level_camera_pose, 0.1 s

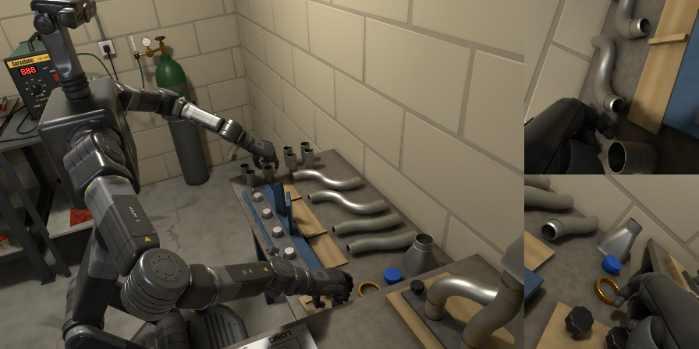R 78 842 697, 24 97 8, 92 -26 30, 42, tips 15 8 118, 15 87 120, 6 44 74, -10 40 66, -21 39 60. L -86 812 1330, 7 94 34, -98 0 20, 31, tips 15 -15 125, 15 -78 125, 6 -44 75, -10 -40 67, -21 -39 60. Base. Camera 876, -7 53 84, 99 13 0
R520710424524597508592474530042t500500500i500500500m500500500r500500500l500500500 L478703583507594534402500520031t500500500i500500500m500500500r500500500l500500500 B500500500

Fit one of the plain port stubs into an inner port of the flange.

R519712424525597508592474530043t499500500i500499500r500499500 L479706583507594534402500520025t500496500i500505500m500501500r500501499l500499500
